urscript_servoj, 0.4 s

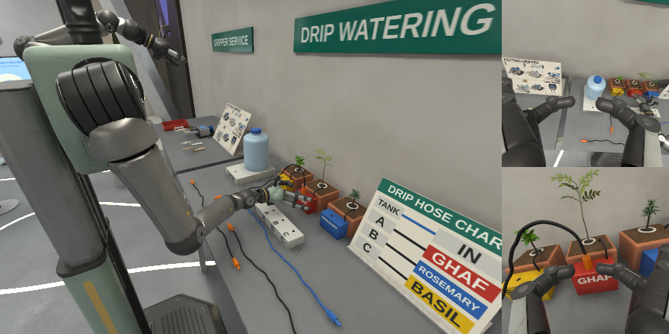R joints 10 4 -52 73 48 -5 116, 644 -40 913, 99 0 -10, -1 -99 -13, 28, tips 0 -24 129, 23 102 129, 0 22 130, -23 103 129. L joints 76 140 -39 143 -45 20 -144, 364 457 1399, 84 -1 -54, 0 -100 2, 28, tips 0 24 129, 23 -102 129, 0 -22 131, -23 -102 129. Torso joints 861. Base. Camera 115 -714 1452, 38 80 -46, 90 -44 -3
servoj([0.1828, 0.0768, -0.9042, 1.2665, 0.8354, -0.0850, 2.0180]) # right
rq_move(199) # right
set_thumb([0.000, -0.024, 0.129]) # right
set_index([0.023, 0.102, 0.129]) # right
set_middle([0.000, 0.022, 0.130]) # right
set_ring([-0.023, 0.103, 0.129]) # right
servoj([1.3225, 2.4433, -0.6805, 2.4894, -0.7837, 0.3428, -2.5070]) # left
rq_move(199) # left
set_thumb([0.000, 0.024, 0.129]) # left
set_index([0.023, -0.102, 0.129]) # left
set_middle([0.000, -0.022, 0.131]) # left
set_ring([-0.023, -0.102, 0.129]) # left
set_torso([0.861])
set_base([0.000, 0.000, 0.0000])

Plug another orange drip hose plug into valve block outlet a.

servoj([0.0680, 0.2185, -0.9241, 1.5419, 0.8916, -0.2473, 1.9447]) # right
set_index([0.023, 0.103, 0.129]) # right
set_middle([0.000, 0.022, 0.131]) # right
servoj([1.1827, 2.2518, -0.6435, 2.4283, -0.8377, 0.3390, -2.2612]) # left
rq_move(198) # left
set_index([0.023, -0.103, 0.129]) # left
set_middle([0.000, -0.022, 0.130]) # left
set_ring([-0.023, -0.103, 0.129]) # left
set_base([0.000, 0.000, -0.0001])
